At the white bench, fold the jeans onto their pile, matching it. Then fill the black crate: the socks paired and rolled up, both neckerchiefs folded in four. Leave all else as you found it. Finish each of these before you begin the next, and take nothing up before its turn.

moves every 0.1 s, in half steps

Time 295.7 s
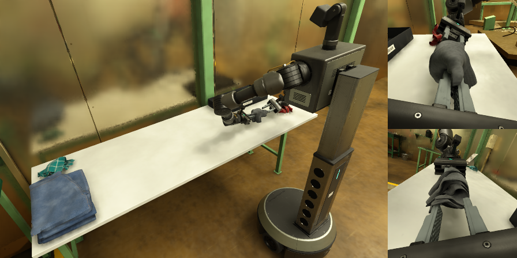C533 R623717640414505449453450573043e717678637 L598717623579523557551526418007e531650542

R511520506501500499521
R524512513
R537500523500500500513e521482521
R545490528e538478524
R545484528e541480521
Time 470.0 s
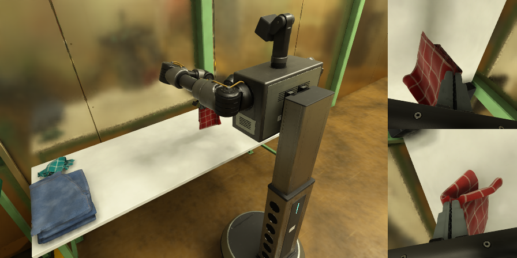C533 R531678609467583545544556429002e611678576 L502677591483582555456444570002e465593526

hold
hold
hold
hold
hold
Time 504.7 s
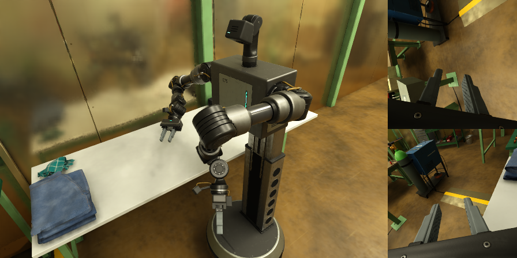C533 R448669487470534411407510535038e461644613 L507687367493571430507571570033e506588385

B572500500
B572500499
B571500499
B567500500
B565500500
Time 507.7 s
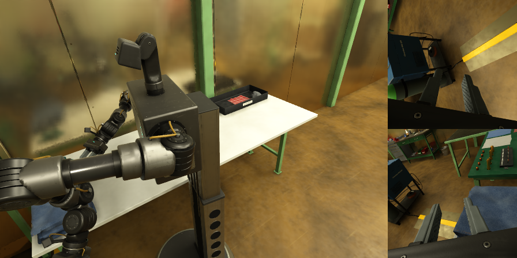C533 R357669454452535419416510553038e395643575 L389687324479571432521571568033e391588342

R499500501 B510499437
B511499431
B512499428
B512499425
B513499422
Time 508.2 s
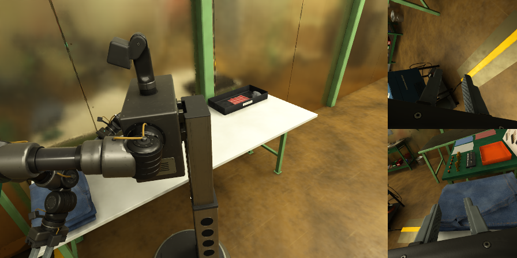C533 R357669482433535434433510573038e426643589 L354687349462571440538571560033e362588365

R501500501 L499498501 B513499421
B514499417
B514499417
L501500501500502500500 B514499416
B513499416
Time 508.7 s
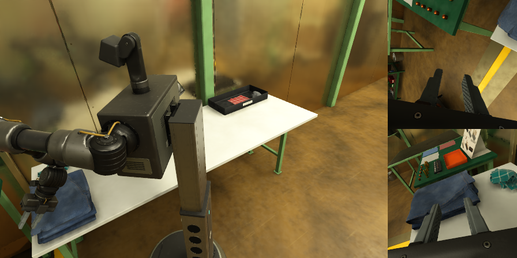C533 R367670515416535458459510591038e465643595 L323687389446571455555571545033e336588401

B513498416
B514498418
B513499421
B512499424
L500500497 B512499425
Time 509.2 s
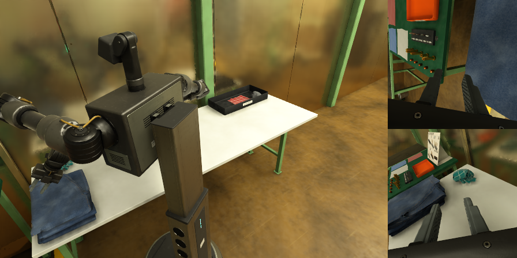C533 R385670539408535483485510598038e505643588 L308687431435571472565571528033e322588443

B512499427
B511499432
B511499436
B510499443
B508499448
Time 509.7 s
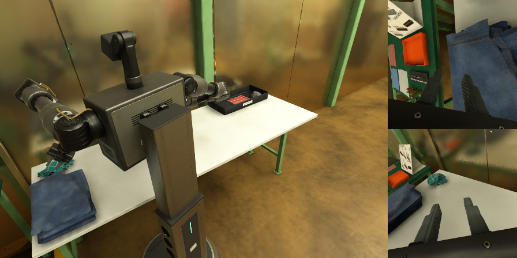C533 R408670559407534509513510599038e534643574 L304687476430571491570571508033e321588480

L500500497 B507499453
R500498497 B507499458
R499498499 B506499464
R497500500 B504499471
L499500499 B503499478
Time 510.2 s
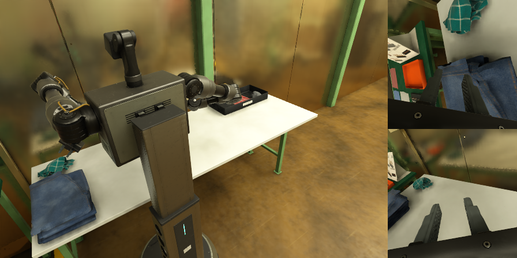C533 R423670566409534523528510595038e549643562 L307687499429571502571571498033e325588501

B502499485
R497498497 L499500496500498500500 B501499492
hold
R499500499 L499500499
hold
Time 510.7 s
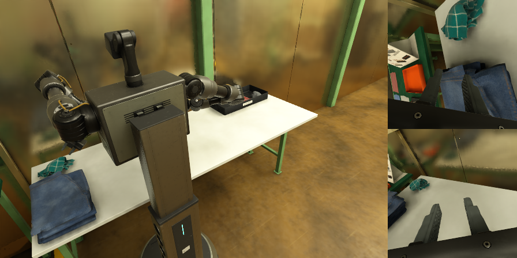C533 R425669567410534526531510595038e552644560 L308687503429571503571571496033e326588505

hold
hold
L482512518500494500500 B500500500
L463526537500490500500
L452536545500486500500
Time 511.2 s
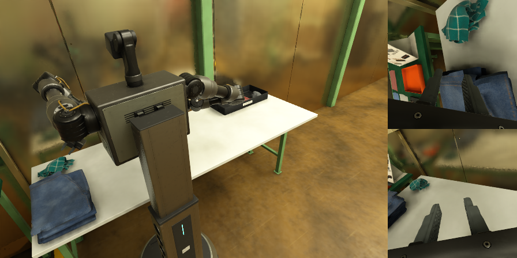C533 R425669567410534526531510595038e552644560 L304690508429571500571571500033e324589503

L453538544501486501500
L458538540501486501500
L465538535501488501497
L469540531499488501500
L472542525500488500500
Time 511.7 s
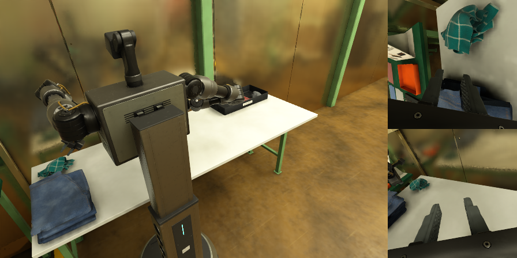C533 R425669567410534526531510595038e552644560 L294701517429570491569572508030e322599503

L473544521501488501500
L477546517501490501500
L482548513500492503500
L482548510
L480552509500496503500e503560492
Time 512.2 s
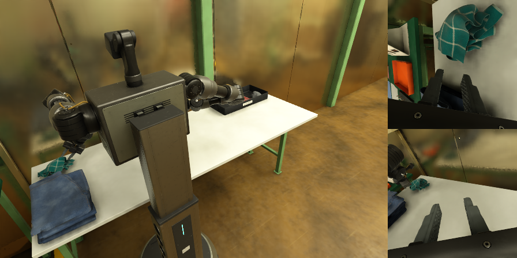C533 R425669567410535526531510595038e552644560 L288713521429569485567573513030e325611505

L479554504e496568484
L477558500500496503500e496574479
L477560497501496501497e497574477
L479562493501496501500e501574476
L484560490500496503500e506570475
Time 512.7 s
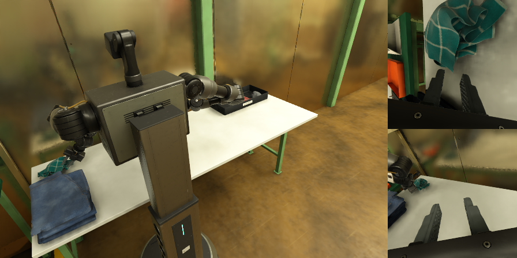C533 R425670567410535526531510595038e552644560 L283728521428567482566574516027e325630500

L490538490e506548483
L496514496
hold
hold
hold
hold
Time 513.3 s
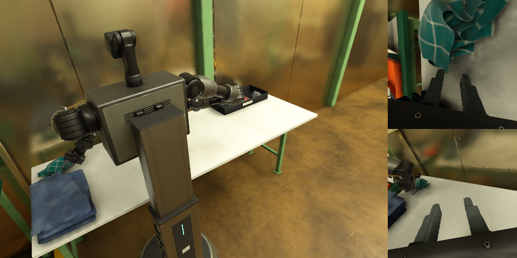C533 R425670567410534526531510595038e552644560 L282731520428567482565574516027e326636498

hold
L492508497
L486516494500500500497
L483518492e491518483
L482512493e487514482
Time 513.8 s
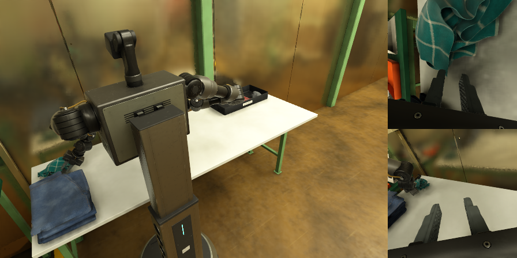C533 R425670567410534526531510595038e552644560 L279734519428567482565574516024e325638497

L480508492e486510480
L479504493
L480502494
L480500494
L480500494e484502482
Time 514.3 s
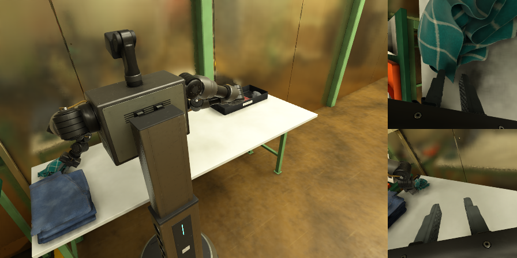C533 R425669567410534526531510595038e552644560 L274735517428567482565575516024e323640494

L480500494
L486502497
L494500500
hold
hold
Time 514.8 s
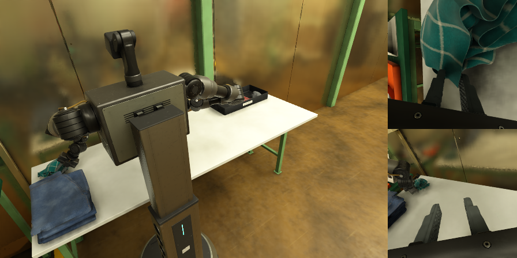C533 R425670567410535526531510595038e552644560 L272735517428567482565574516024e321640492

hold
L499500499500500500495
L499498499500500500489
Le492500492
L501496501500500500491
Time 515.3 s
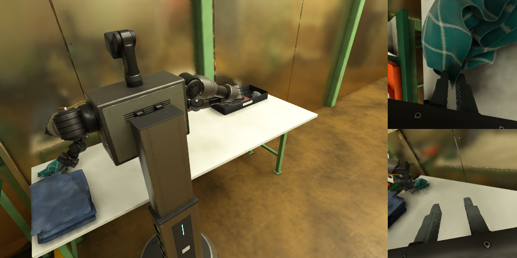C533 R425669567410535526531510595038e552644560 L272734517428567482565574516007e321640491

hold
L500498500500500500495
L501498499
L500496500
hold
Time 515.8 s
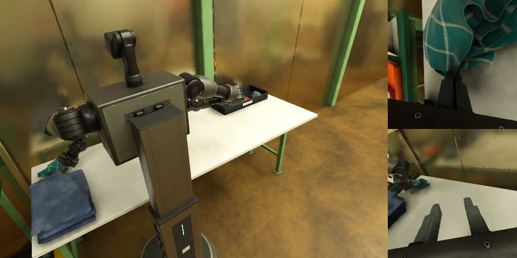C533 R425669567410534526531510595038e552644560 L272734517428567482565575516002e320640491

hold
L501500499
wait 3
L501466507499504499500
L501434516497510500500
L504414521496512499500
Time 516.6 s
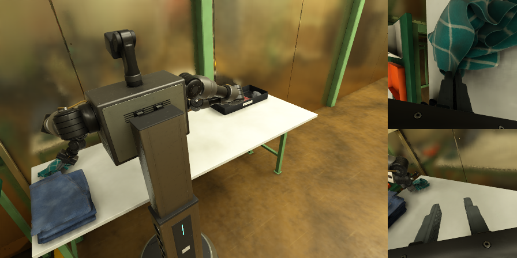C533 R425669567410534526531510595038e552644560 L272727518427567484565574513002e317634491

L507416521496512499500
L510418521496512499500
L511420520494512500500
L516420521494512500500e494434514
L517422523493512499500e504422524
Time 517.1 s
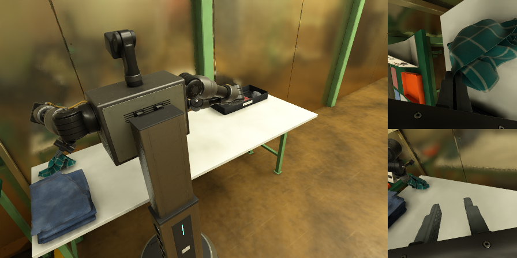C533 R425670567410534526531510595038e552644560 L275707524426567489567574503002e312618491

L521424521493514499500e513420527
L525424523492516500500e516414527
L528426523490516499500e524414527
L531428523490516499500e525418523
L534426525492518497500e528416520
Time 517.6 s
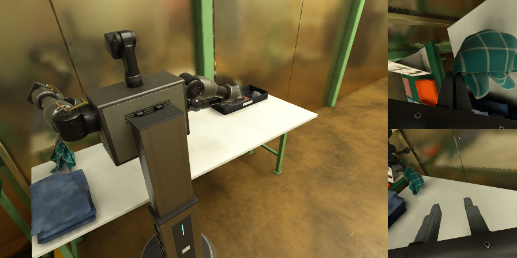C533 R425670567410534526531510595038e552644560 L282688529426567495567573488002e316597498

L538426527492518497500e530418516
L542430525492518500500e533430516
L544430527492516500500e541426515
L545432528492518497500e540428511
L547432527492518497500e537434506
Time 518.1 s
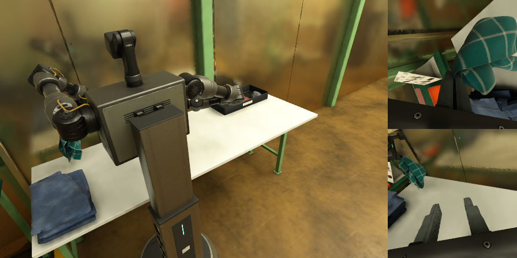C533 R425670567410534526531510595038e552644560 L292670536426568502565571472002e325577501

L548432528492518497500e545430506
L548434528492518500500e551432506
L550436527492518500500e544440501
L551438528490518499500
L550438527490518499500
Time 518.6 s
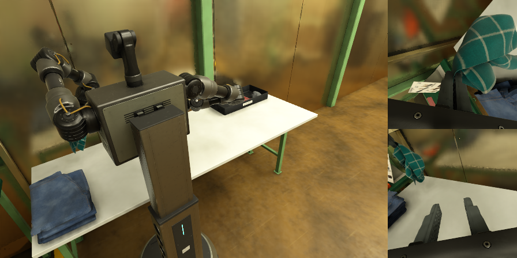C533 R425669567410534526531510595038e552644560 L305653543428569509560568457002e335561502

L550440527492520500500
L551442525490522501500e545450494
L551442525490522501500e559444494
L555442524490522501500e559446491
L558442524489522503500
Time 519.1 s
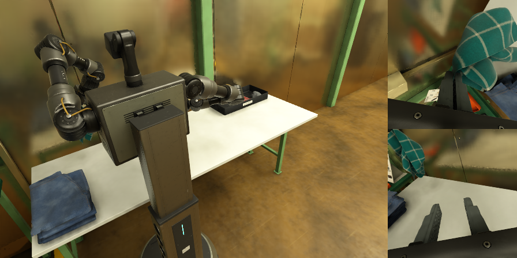C533 R425670567410534526531510595038e552644560 L318638550430569516549564441002e348548500

L558446524489524503500
L558446524490524501500
L559448523490522501500
L564448521492522503500
L566448521490522504500
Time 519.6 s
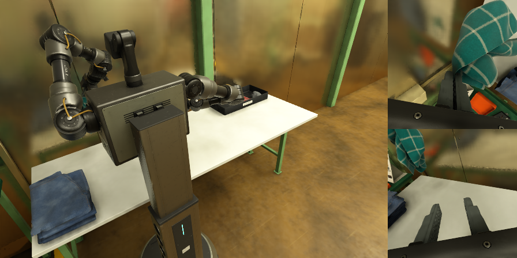C533 R425669567410535526531510595038e552644560 L334624556432569524534559427002e359539497

L569448521489524503500
L569452521489524503500
L569452521490524501500
L569454521490522501500e552476484
L565456520490520501500
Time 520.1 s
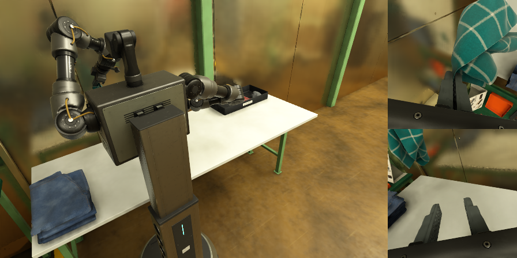C533 R425670567410534526531510595038e552644560 L350613560436570531518553417002e371533493

L544472513493514501500
hold
L500500500
hold
hold
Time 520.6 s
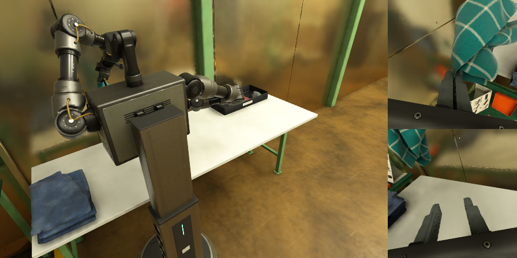C533 R425670567410535526531510595038e552644560 L357608563438571533511550414002e375531492

hold
hold
hold
L500500500
hold
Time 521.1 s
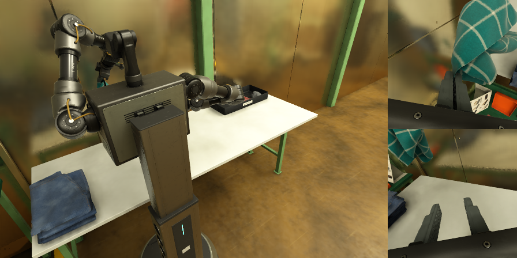C533 R425669567410534526531510595038e552644560 L358608563438571533511550414002e375531492

hold
hold
hold
hold
hold
